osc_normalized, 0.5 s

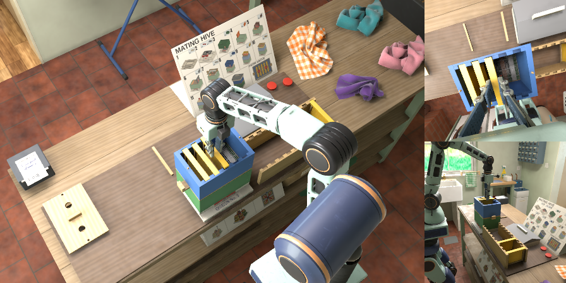R 437 64 1136, -1 1 -100, 1 -100 -1, 17. Base. Camera -152 502 2403, 42 -30 -86, -56 -83 2

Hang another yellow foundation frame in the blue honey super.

[-0.001, 0.000, -0.063, 0.000, 0.000, 0.000, 1.00, 0.000, 0.000, 0.000]
